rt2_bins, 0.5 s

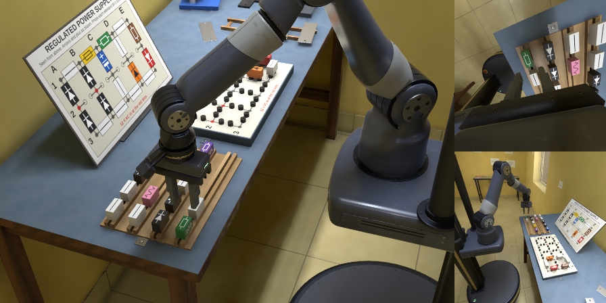R 431 299 79, 0 -2 -100, 100 -6 0, 36. Base. Camera 6 1090 909, 30 -72 -62, -94 -35 -4

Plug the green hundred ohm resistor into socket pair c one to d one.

0 127 139 110 129 128 135 172 128 128 128
